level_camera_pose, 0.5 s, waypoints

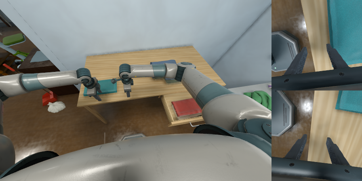R -62 642 392, -1 100 7, -14 -7 99, 62. L -290 643 358, -1 100 7, -15 -7 99, 62. Base. Head -9 57. Camera 1524, 0 84 54, 100 0 0
R484661348499600507486493599062 L427661339499600507485493599062 B500500500 E500500

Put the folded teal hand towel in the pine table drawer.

R464661356500600504484496599065 L407661347500600504484497599062
